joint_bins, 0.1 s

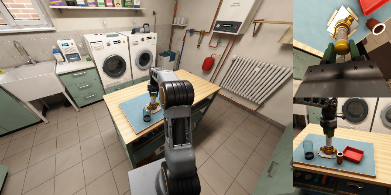R joints 11 29 81 0 70 14, 563 -96 177, 1 0 -100, -42 -91 0, 39. Torso joints 470. Camera 19 140 656, 72 -24 -65, -31 -95 0

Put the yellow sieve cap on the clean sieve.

128 129 129 128 127 128 82 128
